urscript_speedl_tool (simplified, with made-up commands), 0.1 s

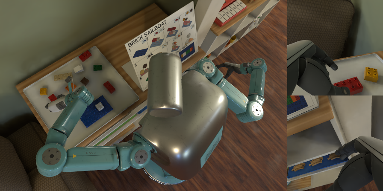R 495 1085 546, -70 55 -45, -26 40 88, 96, tips 15 -12 123, 21 106 124, 4 106 125. L -373 974 336, -44 76 47, 73 0 68, 27, tips 15 -18 124, 15 -76 126, 6 -44 74. Base. Camera 1823, 5 93 36, 100 -6 0

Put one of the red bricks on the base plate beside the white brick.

right: speedl(in_tool([0.000, 0.000, 0.000, 0.00, 0.00, 0.00]), a=5)
right: rq_move(0)
right: set_thumb([0.000, 0.000, 0.000])
right: set_index([0.000, 0.000, 0.000])
right: set_middle([0.000, 0.000, 0.000])
left: speedl(in_tool([0.001, 0.001, 0.066, 0.00, 0.00, 0.00]), a=5)
left: rq_move(183)
left: set_thumb([0.000, 0.000, 0.000])
left: set_index([0.000, 0.000, 0.000])
left: set_middle([0.000, 0.000, 0.000])
set_base([0.000, 0.000, 0.00])
